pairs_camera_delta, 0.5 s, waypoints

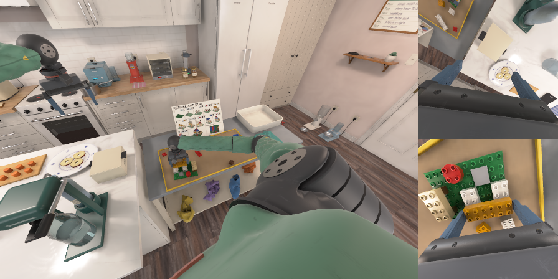R -207 168 978, -1 72 69, -97 15 -17, 102. L -562 -142 602, -1 73 69, -71 48 -51, 110. Camera 847, 1 -73 -69

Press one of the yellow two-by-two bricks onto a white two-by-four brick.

R: position x=+8 y=-62 z=-3 rotation rx=+0.0 ry=-10.0 rz=-9.2 grip=-29 | L: position x=+0 y=+0 z=+0
